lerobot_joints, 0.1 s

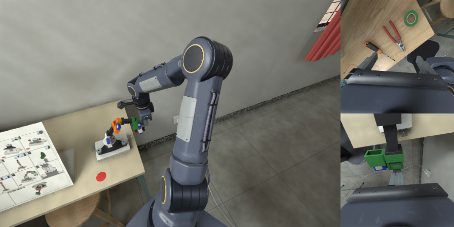R joints 49 18 28 107 -34 54 -57, 379 -397 121, -1 0 -100, 81 -59 -1, 0. L joints -28 -34 -50 112 -45 85 -7, 190 470 234, 0 0 -100, 17 -99 0, 110. Torso joints 422. Base. Camera 15 -66 714, 37 -56 -74, -83 -56 0
{"right_j1.pos": 48.6, "right_j2.pos": 17.8, "right_j3.pos": 27.8, "right_j4.pos": 107.2, "right_j5.pos": -33.8, "right_j6.pos": 54.2, "right_j7.pos": -56.7, "right_grip.pos": 0, "left_j1.pos": -28.4, "left_j2.pos": -34.5, "left_j3.pos": -50.4, "left_j4.pos": 112.3, "left_j5.pos": -44.9, "left_j6.pos": 85.3, "left_j7.pos": -6.9, "left_grip.pos": 100, "t1.pos": 421.6, "forward.pos": 0.0, "left.pos": 0.0, "turn_left.pos": 0.0}

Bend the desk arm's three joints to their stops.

{"right_j1.pos": 48.8, "right_j2.pos": 17.9, "right_j3.pos": 27.8, "right_j4.pos": 106.4, "right_j5.pos": -33.4, "right_j6.pos": 54.6, "right_j7.pos": -57.4, "right_grip.pos": 0, "left_j1.pos": -28.4, "left_j2.pos": -34.5, "left_j3.pos": -50.5, "left_j4.pos": 112.3, "left_j5.pos": -44.9, "left_j6.pos": 85.3, "left_j7.pos": -6.9, "left_grip.pos": 100, "t1.pos": 421.6, "forward.pos": 0.0, "left.pos": 0.0, "turn_left.pos": 0.0}
